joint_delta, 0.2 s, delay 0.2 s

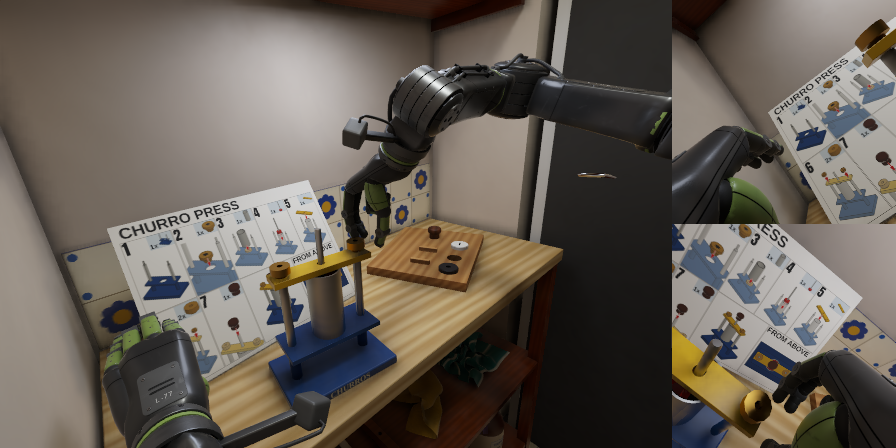R joints 107 15 -93 108 70 -95 102, 452 9 219, 0 0 -100, 98 -18 0, 33, tips 15 23 124, 24 72 125, 6 70 125, -10 40 66, -21 39 59. L joints -1 15 23 120 54 -43 -30, 510 317 132, 76 -14 -64, -63 11 -77, 96, tips 15 12 123, 21 -106 124, 4 -106 125, -13 -107 122, -28 -104 102. Torso joints 398. Base. Camera 143 384 407, 68 -66 -32, -72 -69 -9

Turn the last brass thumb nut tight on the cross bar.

R491422498399494508479501t500500500i500500500m500502500r500500499l500500500 L501501499496501501498500m500500500 B500500500
